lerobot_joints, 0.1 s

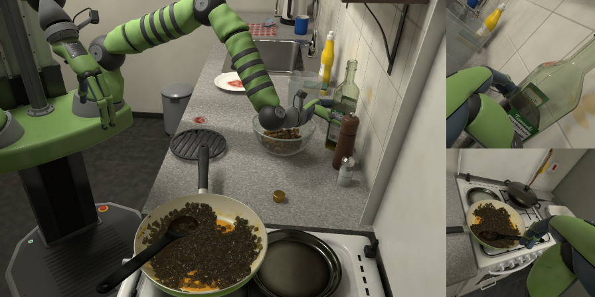R joints -48 16 -7 111 -52 47 69, 521 12 280, 0 0 -100, 100 0 0, 118, tips 15 -28 141, 23 110 144, 6 110 144. L joints 28 49 10 86 57 -78 35, 729 683 113, 72 64 -26, 67 -75 0, 94, tips 15 14 145, 23 -95 144, 6 -95 144. Torso joints 481. Camera 1277 -223 667, -66 51 -55, 62 78 0
{"right_j1.pos": -47.9, "right_j2.pos": 16.5, "right_j3.pos": -7.4, "right_j4.pos": 110.9, "right_j5.pos": -52.1, "right_j6.pos": 46.6, "right_j7.pos": 69.4, "right_grip.pos": 100, "right_thumb_x.pos": 15.1, "right_thumb_y.pos": -27.7, "right_thumb_z.pos": 140.8, "right_index_x.pos": 23.2, "right_index_y.pos": 110.2, "right_index_z.pos": 143.8, "right_middle_x.pos": 6.2, "right_middle_y.pos": 110.4, "right_middle_z.pos": 143.8, "left_j1.pos": 28.1, "left_j2.pos": 48.7, "left_j3.pos": 9.5, "left_j4.pos": 85.6, "left_j5.pos": 56.8, "left_j6.pos": -77.7, "left_j7.pos": 34.9, "left_grip.pos": 80, "left_thumb_x.pos": 15.0, "left_thumb_y.pos": 13.9, "left_thumb_z.pos": 145.4, "left_index_x.pos": 22.8, "left_index_y.pos": -94.9, "left_index_z.pos": 143.8, "left_middle_x.pos": 5.9, "left_middle_y.pos": -95.2, "left_middle_z.pos": 143.8, "t1.pos": 481.1}

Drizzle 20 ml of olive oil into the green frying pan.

{"right_j1.pos": -47.9, "right_j2.pos": 16.5, "right_j3.pos": -7.4, "right_j4.pos": 110.9, "right_j5.pos": -52.0, "right_j6.pos": 46.6, "right_j7.pos": 69.4, "right_grip.pos": 100, "right_thumb_x.pos": 15.1, "right_thumb_y.pos": -27.7, "right_thumb_z.pos": 140.8, "right_index_x.pos": 23.2, "right_index_y.pos": 110.1, "right_index_z.pos": 143.8, "right_middle_x.pos": 6.2, "right_middle_y.pos": 110.4, "right_middle_z.pos": 143.8, "left_j1.pos": 28.1, "left_j2.pos": 48.7, "left_j3.pos": 9.5, "left_j4.pos": 85.4, "left_j5.pos": 56.8, "left_j6.pos": -77.6, "left_j7.pos": 34.8, "left_grip.pos": 79, "left_thumb_x.pos": 15.0, "left_thumb_y.pos": 12.8, "left_thumb_z.pos": 145.4, "left_index_x.pos": 22.8, "left_index_y.pos": -95.2, "left_index_z.pos": 143.8, "left_middle_x.pos": 6.0, "left_middle_y.pos": -95.7, "left_middle_z.pos": 143.7, "t1.pos": 481.1}
